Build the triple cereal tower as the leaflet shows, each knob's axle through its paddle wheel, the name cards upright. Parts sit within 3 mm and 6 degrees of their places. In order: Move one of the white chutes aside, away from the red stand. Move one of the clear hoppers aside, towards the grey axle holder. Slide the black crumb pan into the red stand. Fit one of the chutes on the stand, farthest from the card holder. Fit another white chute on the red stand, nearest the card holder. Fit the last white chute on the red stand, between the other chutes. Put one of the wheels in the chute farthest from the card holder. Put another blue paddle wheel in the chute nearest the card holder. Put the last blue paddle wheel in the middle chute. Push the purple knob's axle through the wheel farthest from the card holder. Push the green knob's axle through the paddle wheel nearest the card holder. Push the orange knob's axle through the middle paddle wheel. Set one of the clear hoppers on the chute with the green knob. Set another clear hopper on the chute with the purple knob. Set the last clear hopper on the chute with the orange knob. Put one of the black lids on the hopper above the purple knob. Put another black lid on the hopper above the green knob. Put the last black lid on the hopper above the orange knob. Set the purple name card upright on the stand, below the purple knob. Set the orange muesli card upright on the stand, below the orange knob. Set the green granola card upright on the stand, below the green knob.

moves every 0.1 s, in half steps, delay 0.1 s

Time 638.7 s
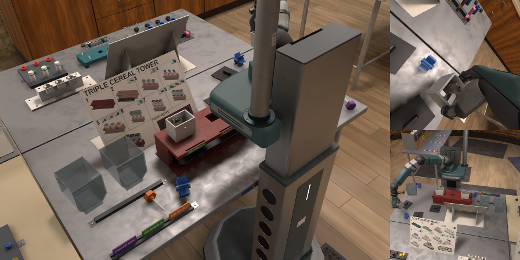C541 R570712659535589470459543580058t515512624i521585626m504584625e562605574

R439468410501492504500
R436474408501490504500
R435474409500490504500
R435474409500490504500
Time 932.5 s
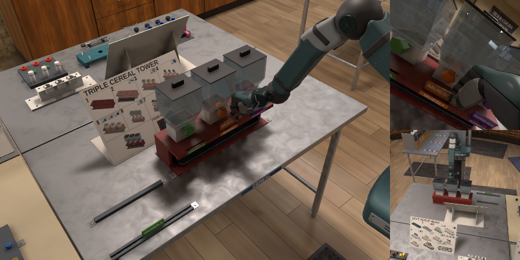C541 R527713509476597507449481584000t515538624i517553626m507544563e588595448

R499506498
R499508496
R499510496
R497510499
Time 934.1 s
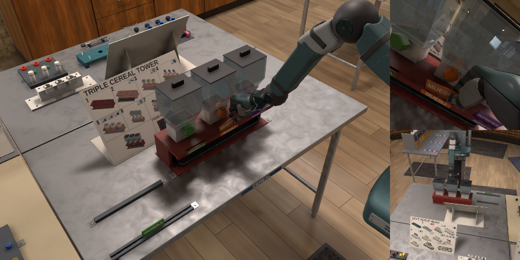C541 R526716510477597506449483584000t516538624i517552626m507544563e587597449

R497506499
R500508500
R501512502
R503514501
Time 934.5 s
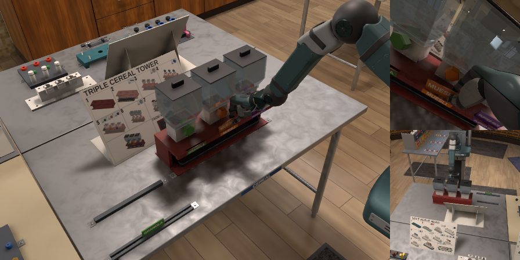C541 R526717509477597506448483584000t515538624i517552626m507544563e587598449

R503512501
Rt502507498m500501499
R501504502
hold
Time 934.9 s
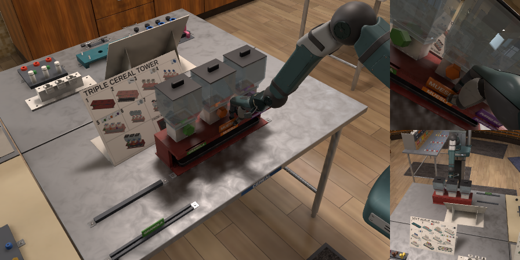C541 R526718510477597506449483584000t516538624i517552626m507545563e586599450

hold
Rt501504499i500496499
Rt499500500i499500500
Rt500498500i500502500
Rt500496500i500504500
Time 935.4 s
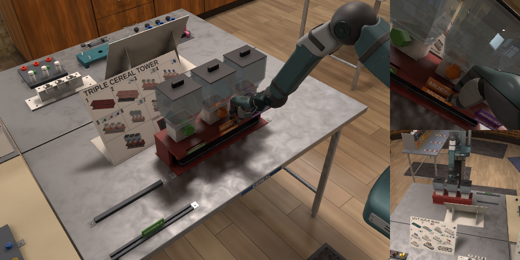C541 R526718510478597506448483584000t516537624i516553626m507545562e586599450

Rt500494500i499512501m500499503
Rt500494500i498515500m500499506
Rt500498500i499511500
Rt500501500i500502498m500499504
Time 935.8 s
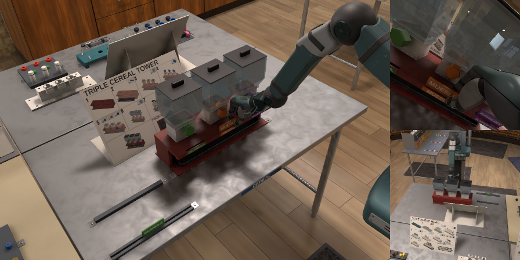C541 R526719510478597506448483584007t516531624i516562627m507544567e586599450

Ri500498499m500500502
Rm500500502
R502496499m500500502
R506482500500502500500m500500502
R512472493m500500502
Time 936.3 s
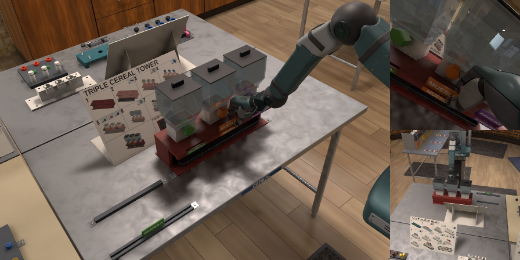C541 R526718510478597506448483584005t516532624i516562626m507544570e586599450

R519470482m500500502
R524470472500500500500m499500502
R529470464m499500502
R524476468
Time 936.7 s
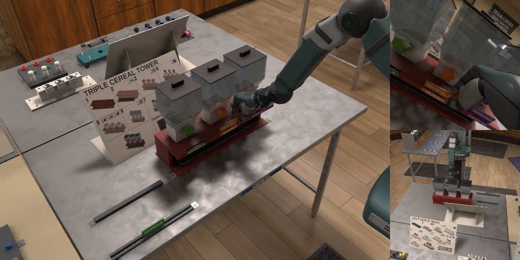C541 R530712507477597506449483584005t516532624i516561626m506543573e589592447

R513490483m500500501
R502500495
hold
hold
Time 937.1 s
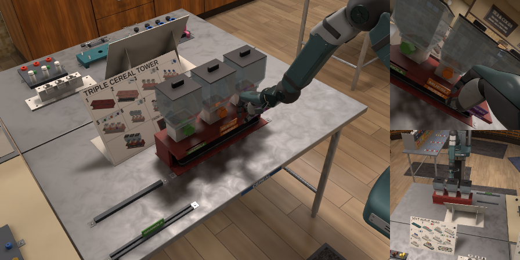C541 R533709502477597506449483584005t516532624i516561626m506543574e591587445

R481502473494498502500t500499500i500501500
R461504446490496502500
R440508424484494502500
R427510412481492501500
